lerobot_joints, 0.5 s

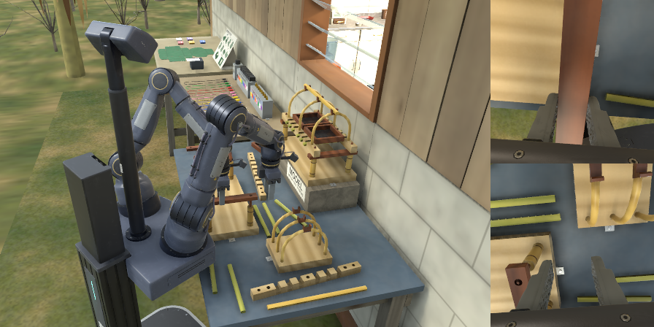R joints -26 17 -24 111 -16 55 42, 402 -220 241, 0 0 -100, -50 -87 0, 41. L joints -40 41 11 112 -27 48 42, 301 -63 179, -1 0 -100, -50 -87 0, 29. Torso joints 573. Base. Camera -550 -1073 1093, 60 62 -50, 72 -69 1
{"right_j1.pos": -25.8, "right_j2.pos": 16.9, "right_j3.pos": -24.3, "right_j4.pos": 111.2, "right_j5.pos": -16.2, "right_j6.pos": 55.2, "right_j7.pos": 41.7, "right_grip.pos": 37, "left_j1.pos": -40.2, "left_j2.pos": 40.7, "left_j3.pos": 11.0, "left_j4.pos": 111.6, "left_j5.pos": -27.3, "left_j6.pos": 47.9, "left_j7.pos": 41.6, "left_grip.pos": 26, "t1.pos": 572.9, "forward.pos": 0.0, "left.pos": 0.0, "turn_left.pos": 0.0}

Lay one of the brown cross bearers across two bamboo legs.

{"right_j1.pos": -25.8, "right_j2.pos": 16.9, "right_j3.pos": -24.3, "right_j4.pos": 111.2, "right_j5.pos": -16.2, "right_j6.pos": 55.2, "right_j7.pos": 41.6, "right_grip.pos": 37, "left_j1.pos": -40.3, "left_j2.pos": 42.3, "left_j3.pos": 10.2, "left_j4.pos": 112.1, "left_j5.pos": -28.3, "left_j6.pos": 45.7, "left_j7.pos": 42.3, "left_grip.pos": 0, "t1.pos": 572.9, "forward.pos": 0.1, "left.pos": -0.1, "turn_left.pos": 0.0}
